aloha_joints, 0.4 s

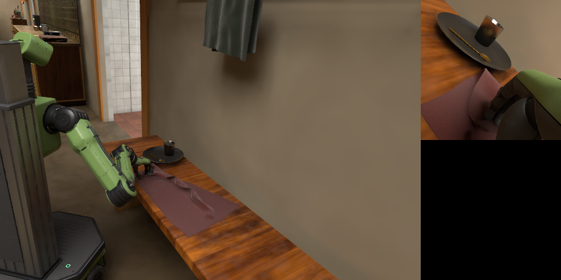R joints -23 43 136 -76 56, 380 -328 21, 15 -11 -98, 89 -42 18, 30, tips 15 24 124, 21 69 125, 4 69 125, -13 70 121. Torso joints 303. Camera -913 -887 796, 92 15 -37, 19 -98 7
[-0.407, 0.754, 2.379, -1.328, 0.973, 0.31, 0.015, 0.024, 0.124, 0.021, 0.069, 0.125, 0.004, 0.069, 0.125, -0.013, 0.070, 0.121, 0.303]

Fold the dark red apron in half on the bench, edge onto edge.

[-0.368, 0.762, 2.438, -1.438, 0.969, 0.32, 0.015, 0.025, 0.124, 0.021, 0.069, 0.125, 0.004, 0.070, 0.125, -0.013, 0.070, 0.122, 0.303]
